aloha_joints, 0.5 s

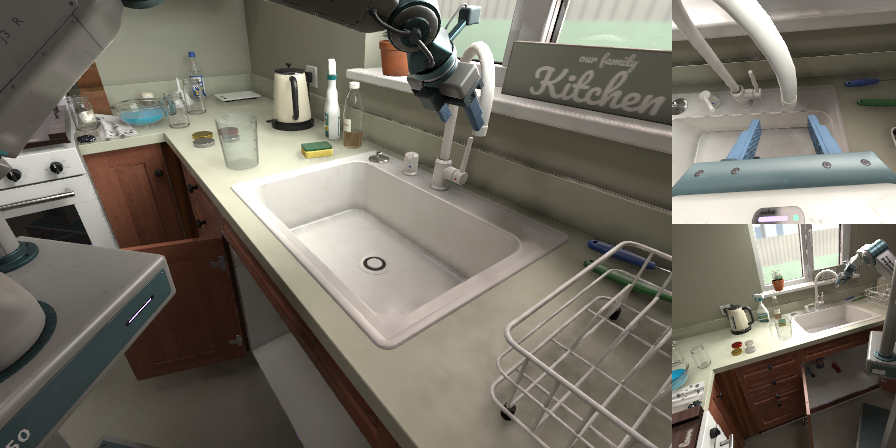R joints -62 45 -43 72 61 37 134, 642 490 1154, 48 50 -72, 73 -69 0, 61. Torso joints 583. Camera 541 -181 1318, -16 84 -52, 98 19 0
[-1.087, 0.786, -0.749, 1.264, 1.070, 0.651, 2.339, 0.56, 0.583]

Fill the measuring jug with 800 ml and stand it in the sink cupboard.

[-1.082, 0.803, -0.755, 1.241, 1.066, 0.657, 2.367, 0.52, 0.583]
